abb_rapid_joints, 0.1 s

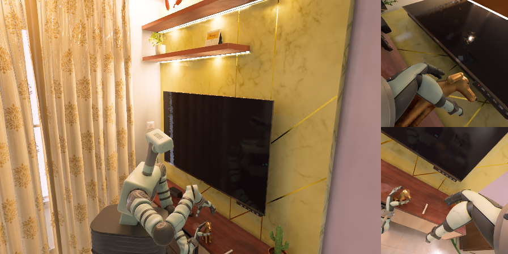R joints 80 76 -44 133 101 -80 78, 463 -123 929, -10 18 -98, 89 46 0, 81, tips 13 -7 104, 18 86 105, 3 87 105. L joints 33 -3 -47 47 23 141 -26, 482 111 680, 91 7 42, 18 -95 -25, 81, tips 13 8 104, 18 -87 105, 4 -87 105. Torso joints 130. Camera 497 -1324 1672, -10 98 -20, 100 10 1
T_ROB_R: MoveAbsJ [79.5,76.1,-44.2,133.0,101.1,-80.0,77.8], vmax, fine, tool0;
T_ROB_R: g_MoveTo 80.6;
T_ROB_R: Set_thumb [12.6,-7.4,104.2];
T_ROB_R: Set_index [17.8,86.4,105.2];
T_ROB_R: Set_middle [3.4,86.8,105.2];
T_ROB_L: MoveAbsJ [32.7,-2.6,-47.4,46.8,22.9,141.1,-26.0], vmax, fine, tool0;
T_ROB_L: g_MoveTo 80.6;
T_ROB_L: Set_thumb [12.6,7.8,103.7];
T_ROB_L: Set_index [17.8,-87.2,104.9];
T_ROB_L: Set_middle [3.6,-86.6,105.1];
Set_torso [129.8];

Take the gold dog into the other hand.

T_ROB_R: MoveAbsJ [79.6,76.2,-44.2,133.0,101.2,-80.0,77.8], vmax, fine, tool0;
T_ROB_R: g_MoveTo 71.9;
T_ROB_R: Set_thumb [12.6,0.6,106.2];
T_ROB_R: Set_index [17.8,80.4,106.2];
T_ROB_R: Set_middle [3.4,83.8,105.2];
T_ROB_L: MoveAbsJ [29.7,-1.4,-48.5,52.0,20.5,141.8,-29.3], vmax, fine, tool0;
T_ROB_L: g_MoveTo 80.2;
T_ROB_L: Set_thumb [12.7,10.2,102.9];
T_ROB_L: Set_index [17.8,-88.8,104.3];
T_ROB_L: Set_middle [3.9,-89.8,105.0];
